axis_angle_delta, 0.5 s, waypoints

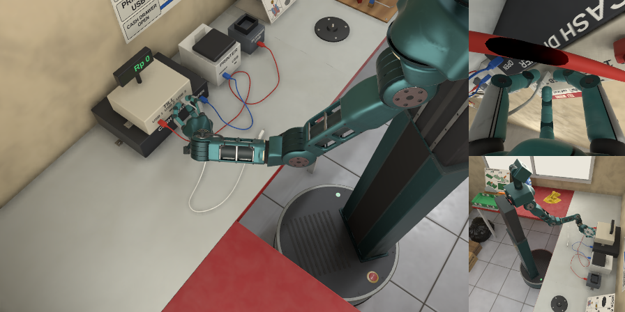R 512 -372 913, 20 -98 -7, 38 1 92, 25, tips 0 -21 153, 18 10 152, -18 10 152. Base. Camera 514 425 1918, -9 -49 -87, -97 24 -3

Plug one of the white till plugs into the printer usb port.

position: -0.3 -0.1 0.5; rotation: 0.65 -0.75 -0.11 32.5; thumb: 0.0 0.0 0.0; index: 0.1 0.1 0.0; middle: 0.0 0.0 0.0
base: 0.0 0.0 0.0
